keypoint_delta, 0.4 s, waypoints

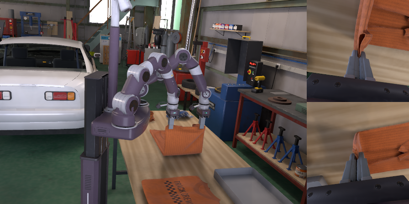R 152 622 1679, 0 100 1, -23 -1 97, 7. L 353 623 1724, 0 100 0, -23 0 97, 5. Base. Camera 1654, 2 27 96, 100 -7 0

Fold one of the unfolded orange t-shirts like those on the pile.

R498500501500500504502500495 L499499501501501494498501504 B475565500
